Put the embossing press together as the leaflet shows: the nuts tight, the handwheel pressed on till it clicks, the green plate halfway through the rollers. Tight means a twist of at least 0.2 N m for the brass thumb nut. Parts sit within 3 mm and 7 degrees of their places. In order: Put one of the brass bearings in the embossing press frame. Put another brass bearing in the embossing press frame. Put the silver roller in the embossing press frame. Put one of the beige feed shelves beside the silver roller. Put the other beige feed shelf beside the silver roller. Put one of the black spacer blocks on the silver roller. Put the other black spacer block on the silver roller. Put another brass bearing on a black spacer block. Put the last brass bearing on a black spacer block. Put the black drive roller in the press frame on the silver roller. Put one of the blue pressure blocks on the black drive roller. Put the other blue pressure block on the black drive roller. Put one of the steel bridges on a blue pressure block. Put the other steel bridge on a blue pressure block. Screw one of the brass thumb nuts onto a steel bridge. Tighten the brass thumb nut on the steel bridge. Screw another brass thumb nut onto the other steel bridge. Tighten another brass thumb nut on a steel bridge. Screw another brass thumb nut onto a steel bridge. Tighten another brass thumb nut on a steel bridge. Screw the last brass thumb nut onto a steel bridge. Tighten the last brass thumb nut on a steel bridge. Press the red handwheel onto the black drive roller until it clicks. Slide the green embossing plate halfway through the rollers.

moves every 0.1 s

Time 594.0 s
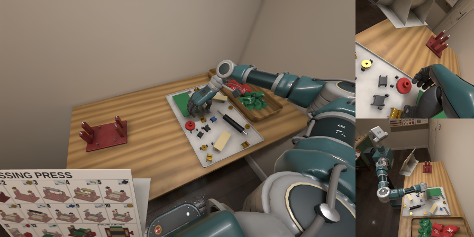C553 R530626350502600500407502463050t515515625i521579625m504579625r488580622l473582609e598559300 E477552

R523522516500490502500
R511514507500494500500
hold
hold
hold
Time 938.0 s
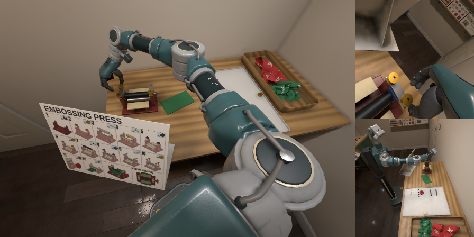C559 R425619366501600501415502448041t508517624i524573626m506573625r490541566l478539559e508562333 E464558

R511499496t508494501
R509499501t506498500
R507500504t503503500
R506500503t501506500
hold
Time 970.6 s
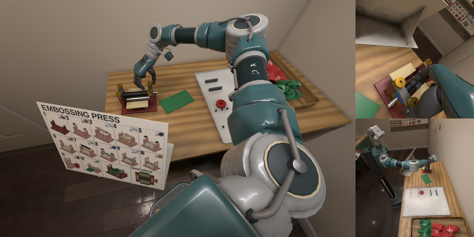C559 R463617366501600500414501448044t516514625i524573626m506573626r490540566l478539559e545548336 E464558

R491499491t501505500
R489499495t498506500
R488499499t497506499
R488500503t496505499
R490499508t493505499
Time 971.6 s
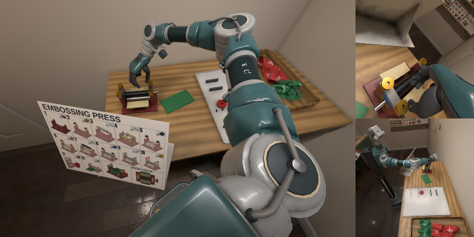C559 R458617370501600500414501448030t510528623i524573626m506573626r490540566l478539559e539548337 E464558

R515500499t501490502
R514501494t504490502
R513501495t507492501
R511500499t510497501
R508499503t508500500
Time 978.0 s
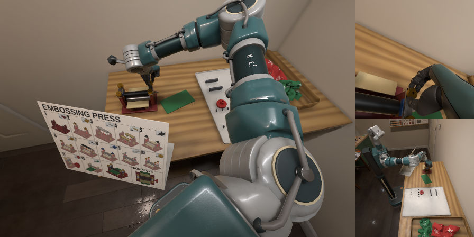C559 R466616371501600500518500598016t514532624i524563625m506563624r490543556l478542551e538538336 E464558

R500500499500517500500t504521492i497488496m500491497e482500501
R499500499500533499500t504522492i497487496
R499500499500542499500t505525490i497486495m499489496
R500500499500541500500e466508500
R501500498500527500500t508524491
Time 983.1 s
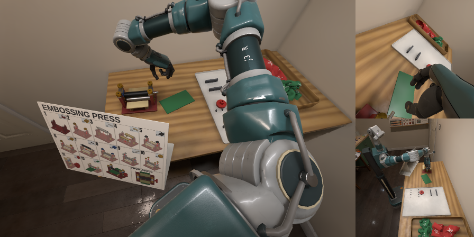C559 R484605369500600500595500531034t515522624i524572625m507572625r490540566l479539559e530530334 E464558

hold
hold
hold
hold
Rt500496501i500505502m499496498
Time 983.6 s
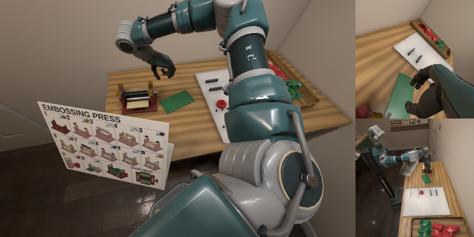C559 R484604369502600500594499534035t515522625i524572625m506572625r490540566l479539559e533529334 E464558

Rt500486502i498516502m499483487
R500499498t500475500i494526500m499475470
Rt500472498i493527497m500478456
Rt500479497i494518496m501489468
Rm501497484
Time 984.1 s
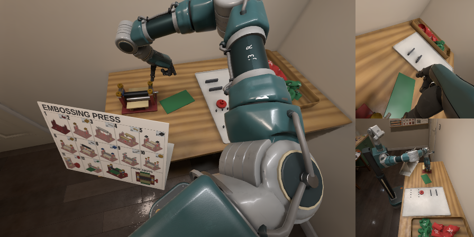C559 R484604368502600500594499534069t515490624i516605624m506543580r490540566l479539559e533529334 E464558

Rm500499494
Rm500500496
hold
R505500501501496501500t500504501i499490502
R519503505503487502500t500509501i499484502
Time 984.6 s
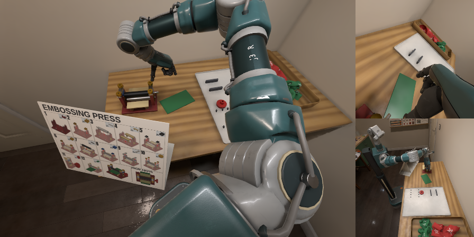C559 R486605369501600501593499538066t515490624i515600625m506543575r490540566l479539559e534529334 E464558

R533506509505478503500t500512501i500484501
R542509510507470505500t500513500i500496500e570514490
R543509510507465506500t500506500i500497500e583530483
R541509509507463507500t500509501i500490500m500500499r500500499e587542473
R539507509507463508500t500502500i500499500r500499500e586542460
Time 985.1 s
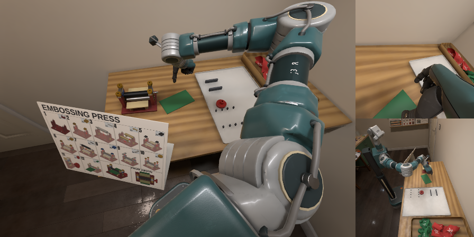C559 R506610375488599508557501582042t515506625i515584626m506543574r490540566l479539559e569539326 E464558

R538507506506463509500t500507500i500495500r500499500
R537507502504463509500t500499500i500504500r500500501
R536507499503463510500t500499500
R533506497502465510500
R529505497501470509500
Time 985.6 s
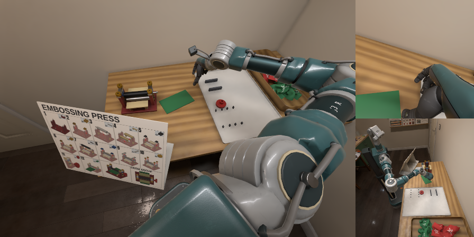C559 R523614375469595498496501600044t515507625i515587626m506543574r490540566l479539559e600556299 E464558

R525505496499474508500e516505474
R523505496499475507500
R523504494499475506500
R522503493498474506500
R523505491497472507500
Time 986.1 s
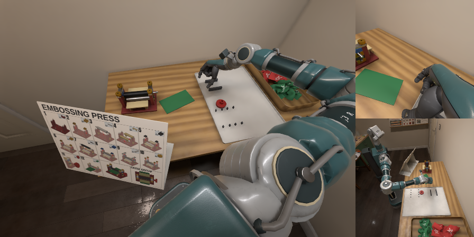C559 R535616372463591479453502588044t515506625i515587626m506543574r490540566l479539559e605558291 E464558

R526506488495468508500
R529507484494464508500
R530507482493462507500
R532510481492461506500
R532515480491462504500
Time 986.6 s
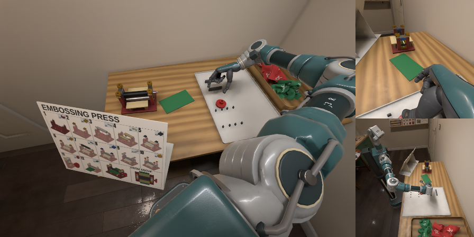C559 R552621362476582448410501543044t515506625i515588626m506543574r490540566l479539559e599556301 E464558

R529520482492467503500
R520526486494475502500
R511525490496484501500
R504515493e486515511
R501504495499498499500e498512501
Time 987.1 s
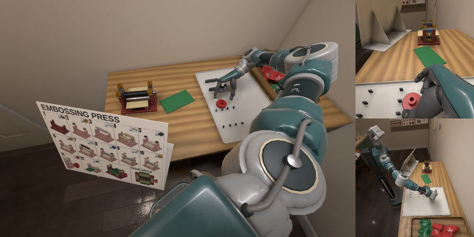C559 R560630357492577436401500513044t515506625i515588626m506543574r490540566l479539559e586555316 E464558

Re500507500
R499498498
hold
hold
R500509499
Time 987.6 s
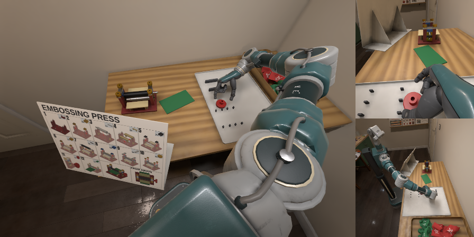C559 R560631357492577436401501513044t515506625i515588626m506543574r490540566l479539559e586557316 E464558

R500519499
R499523499500499499500e486517510
R499520498e489517507
R500515497e492514504
R500510498e493511503
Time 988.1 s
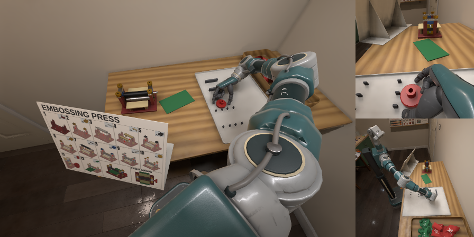C559 R560641357493576436401502512044t515506625i515588626m506543574r490540566l479539559e582563319 E464558

R499505498
hold
hold
Rt499506500i500494500m500500499r500500498
Rt500512500i501488500m500500497r500500497l501500497
Rt500515499i501485499r500500497
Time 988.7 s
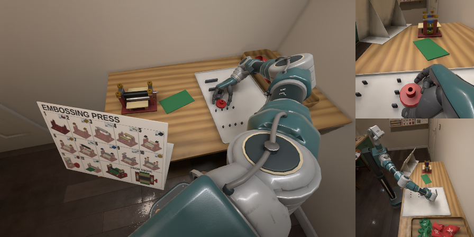C559 R560642357493576436401501512038t516510625i516583626m506543573r490540565l479539558e581564319 E464558

Rt500514498i501486498m500500497r500500497
R500500498t499514498i500486498m500500497r500500497l501501497
Rt499514498i500486498m500500497r500500497
Rt499515498i500485498m500500497r500500497l500500498
Rm500500497r500501497l500500498
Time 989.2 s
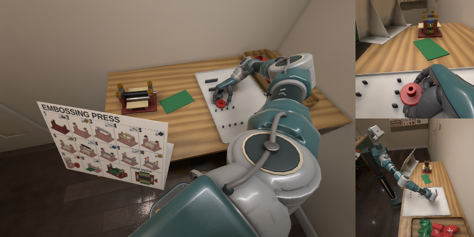C559 R560642357493576436401501512032t516514624i515579625m506543567r490540560l479539554e581564319 E464558

hold
R500498498m500500497r500501498l500501498
R500495498501501500500
R501490498505501500500m500501498r500501498l500501499
R502486498513500499500
R504486498523500497500
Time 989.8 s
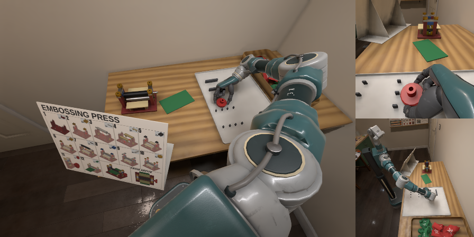C559 R561639357494581442401501512032t515514624i514579625m506544564r490541557l479541551e587560315 E464558

R508487499531500496500t501514498i502485498m500501499r499501499l500501499
R511488501537500496500
R512489503540500496500
R513492503541500496500
R513495503542500496500
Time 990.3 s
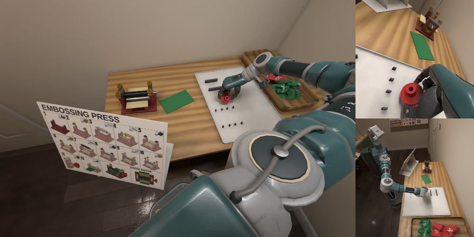C559 R566635361501600502401501512033t515514624i515579625m506545563r490542556l478542551e606550289 E464558

R513499503541500496500
R514502503540501496500
R513504503537501496500
R510506501532500496500
R505506500524500497500
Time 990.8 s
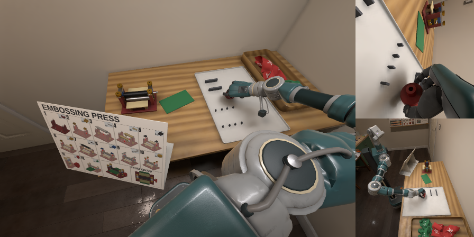C559 R573635365509576564401501513033t516514624i515579625m506545563r490542556l478542551e613557265 E464558

R501505500517500498500
R499502500510500499500
R499501499
R499500499501500500500
hold
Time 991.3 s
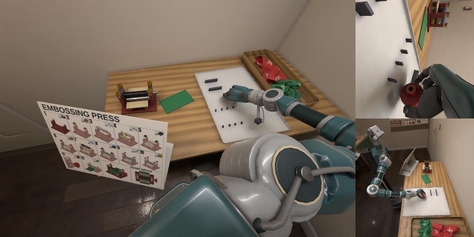C559 R574636366510564576401501513033t516514624i515579625m506545563r490542556l478542551e613568257 E464558

hold
R500501500
R500502500499500500500
R499503500
R498502499498500500500
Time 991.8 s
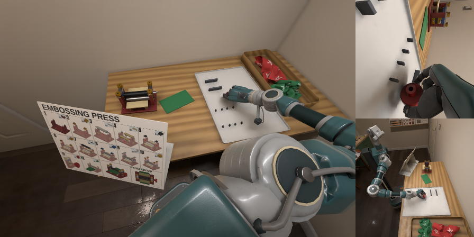C559 R574638366510565575401501513033t516514624i515579625m506545563r490542556l478542551e613568258 E464558

R499501499
hold
R499500500
hold
Rt501511499i501489499r500501500
Rt500504500i500496500r500501500
Rt500499500i500501500r500499500
Rt500499500i500501500r500499500
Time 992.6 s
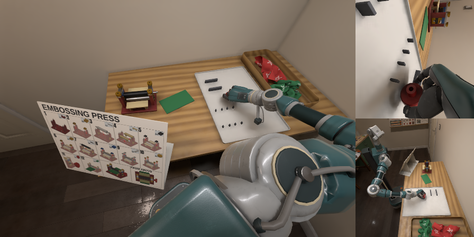C559 R574638366510566575401501513035t515513624i515581625m506545563r490542556l478542551e613568258 E464558

Rt500498500i500502500
Rt500498500i500502500
Rt500494500i500505500m500499502r500500501l500499501
Rt500494500i500505500m500499505r500498503l501497503
Ri500504500m500498507r500499506l500499504
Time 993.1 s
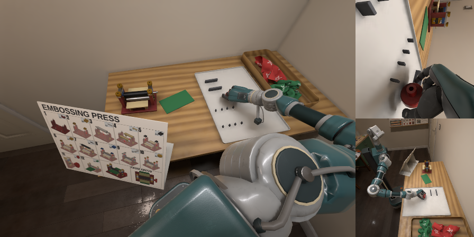C559 R574638366510566575401501513043t515507624i515586625m506544566r490541558l478540553e613568258 E464558

Rm500499507r500499504l500499503
Rm500500506r500500503l501500505
Rr500500502
R499498499m500500502r500500502l501500504
R499496500498500500500m500500501r500500502l500500502
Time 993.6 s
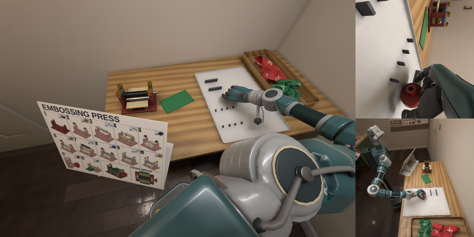C559 R574638366510566575401501513045t515506624i515587625m506543573r490540563l479539559e613568258 E464558

R499493500494500500500m500500501r500500502
R499491502485499501500r500500502
R499490503476500503500r500500502
R498492505469500504500
R498495506465500504500
